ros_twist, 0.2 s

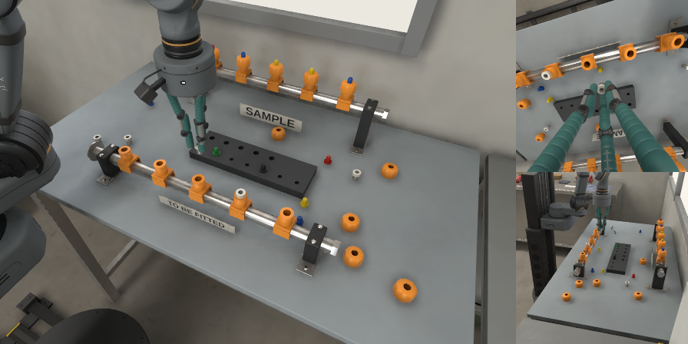R 418 -280 155, 1 1 -100, -47 88 0, 18. Base. Camera -5 -618 600, 64 30 -71, 43 -90 1

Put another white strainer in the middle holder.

twist: {linear: {x: -0.121, y: -0.091, z: -0.001}, angular: {x: 0.00, y: 0.00, z: 0.00}}
gripper: {position: 0.016}
cmd_vel: {linear: {x: 0.000, y: 0.000}, angular: {z: 0.00}}
